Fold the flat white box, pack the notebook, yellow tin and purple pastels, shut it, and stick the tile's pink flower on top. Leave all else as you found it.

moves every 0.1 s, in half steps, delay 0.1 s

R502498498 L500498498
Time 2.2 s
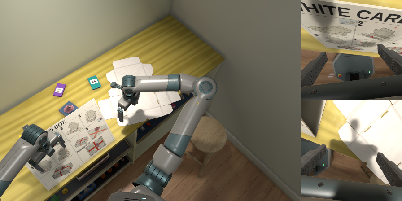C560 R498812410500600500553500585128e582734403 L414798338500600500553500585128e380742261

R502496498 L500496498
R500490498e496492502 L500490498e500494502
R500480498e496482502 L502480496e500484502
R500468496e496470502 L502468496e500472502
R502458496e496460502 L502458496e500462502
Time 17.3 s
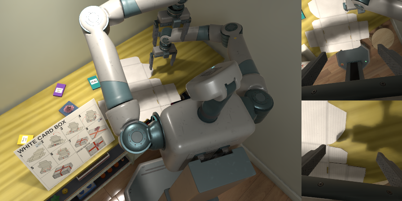C560 R544820498500600500595500531126e620721474 L541724460500600500595500531128e466668421

R497510495 L438576505
R495512496501500498490 L421596507500500500488
R495512496 L411608506
R495512496502500501490 L409614505500500500487
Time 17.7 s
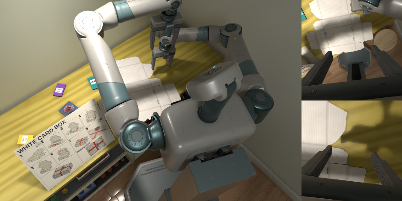C560 R544822498500600500595500531098e618722473 L531737461500600499595500531097e456678420

R498510496 L409614505e430572476
R498510496502500501489 L411614506500500500488
R498510496500500500500 L411612506
R498510496500500500490 L411612506502500501488
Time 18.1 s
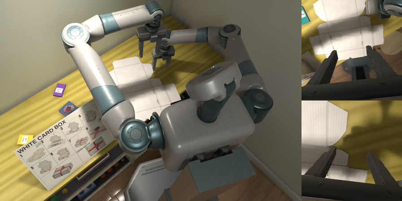C560 R543824498500600500595500531077e618724473 L516756462500600499595500531072e444689415

R498512496 L408614507
R498512496500500500490 L410614508502500501488
R498514496 L410614508e455570467
R498514496500500500460 L411612509500500500460e458562467
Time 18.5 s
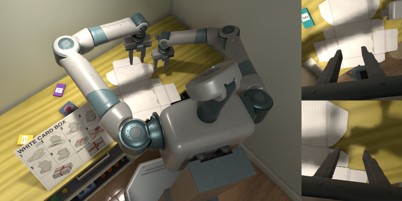C560 R543826497500600500595500531057e617725473 L501775464500600500595500531048e435702410

R498516496500500500460 L410612508500500500460
R498518496500500500472 L410614508500500500481
R498516496 L410612508
R498516496 L410612508
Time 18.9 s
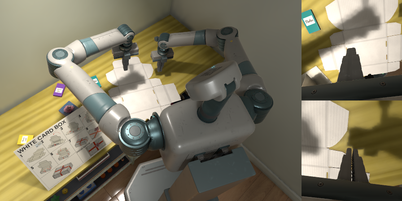C560 R542829497500600500595500531000e616727472 L486794466500600499595500531000e429712404

R498518496 L413612508
R498518496 L413612508e487558475
R498518496 L417616509e495560481
R498516496 L424620506e501558486
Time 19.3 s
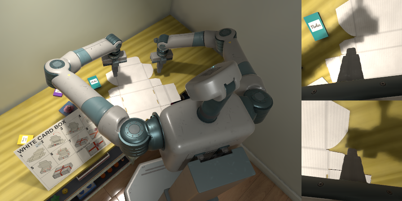C560 R542833497500600500595500531000e615729472 L472813467501600499595500531000e426722399

R500516497 L442622506
R500518497 L465618503
R501528496e484518495 L484600500
R501540496 L496576499
